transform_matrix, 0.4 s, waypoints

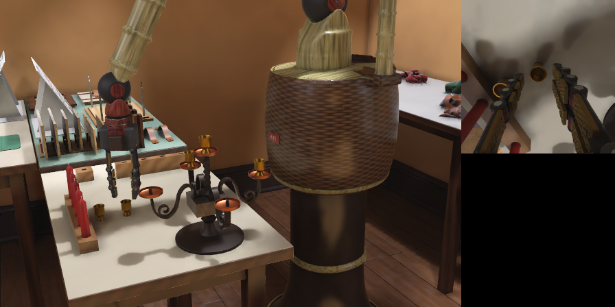R 647 -36 835, 0 0 -100, -89 46 0, 44. Base. Camera 958 1289 1378, -41 -86 -32, -90 44 -3
matrix: -0.459 -0.888 -0.001 0.647 -0.888 0.459 -0.003 -0.036 0.003 0.000 -1.000 0.835; gripper: 0.044
base: 0.000 0.000 0.000

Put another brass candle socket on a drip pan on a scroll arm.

matrix: -0.461 -0.887 -0.001 0.647 -0.887 0.461 0.001 -0.037 0.000 0.002 -1.000 0.815
